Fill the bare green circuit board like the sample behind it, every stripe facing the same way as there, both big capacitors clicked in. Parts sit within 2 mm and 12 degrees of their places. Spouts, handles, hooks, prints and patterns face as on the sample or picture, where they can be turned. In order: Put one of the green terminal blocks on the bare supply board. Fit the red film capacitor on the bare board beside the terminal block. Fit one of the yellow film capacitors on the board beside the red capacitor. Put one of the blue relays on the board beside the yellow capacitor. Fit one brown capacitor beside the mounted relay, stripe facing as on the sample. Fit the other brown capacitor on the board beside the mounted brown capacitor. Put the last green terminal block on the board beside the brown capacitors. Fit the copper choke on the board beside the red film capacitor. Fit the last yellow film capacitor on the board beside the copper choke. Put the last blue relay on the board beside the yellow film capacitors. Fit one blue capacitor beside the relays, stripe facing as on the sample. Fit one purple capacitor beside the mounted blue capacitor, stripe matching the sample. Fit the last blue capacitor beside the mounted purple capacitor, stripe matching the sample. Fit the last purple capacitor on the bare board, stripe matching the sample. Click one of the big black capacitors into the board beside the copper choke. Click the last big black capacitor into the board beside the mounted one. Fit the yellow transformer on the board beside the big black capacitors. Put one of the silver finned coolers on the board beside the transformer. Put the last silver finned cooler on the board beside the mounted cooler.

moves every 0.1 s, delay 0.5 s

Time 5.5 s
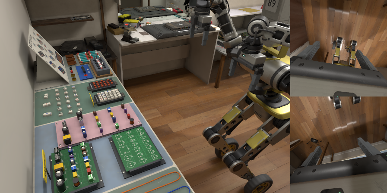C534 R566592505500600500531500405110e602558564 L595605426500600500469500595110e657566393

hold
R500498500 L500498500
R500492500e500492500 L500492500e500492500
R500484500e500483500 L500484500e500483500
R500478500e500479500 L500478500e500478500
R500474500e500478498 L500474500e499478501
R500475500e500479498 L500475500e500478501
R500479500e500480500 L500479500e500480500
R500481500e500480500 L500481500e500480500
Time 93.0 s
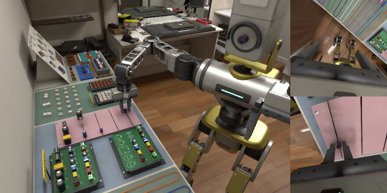C534 R477658444500600500409500459023e509599509 L567581318500600500425500566110e637542320

hold
hold
hold
R501491493
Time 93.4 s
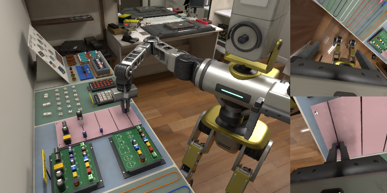C534 R477658444500600500409500459011e509599509 L567581318500600500425500566110e637542320

R503483484
R507485470
R510490458
R510493452
R510494451
R511496451
R511497451
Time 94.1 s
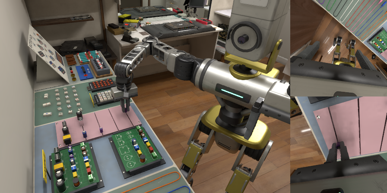C534 R477654441500600500409500459011e506599508 L567581318500600500425500566110e637542320

R510499453e470494451
R509501457e477494454
R507505470e486496467
R504507484
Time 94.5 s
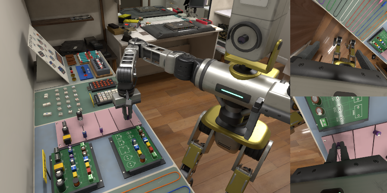C534 R481650421500600500409500459011e487597493 L567581318500600500425500566110e637542320

R501505493
R500503498
hold
hold
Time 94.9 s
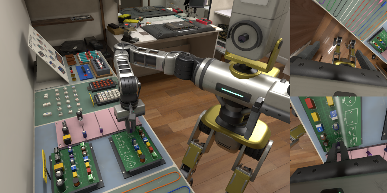C534 R486650401500600500409500459011e473595472 L567581318500600500425500566110e637541320

R500500500
hold
hold
R500501500
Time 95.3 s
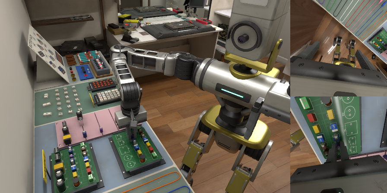C534 R487652396500600500409500459011e471595467 L567581318500600500425500566110e637542320

R500503500
R500506500
R500508500
hold
R500502500
hold
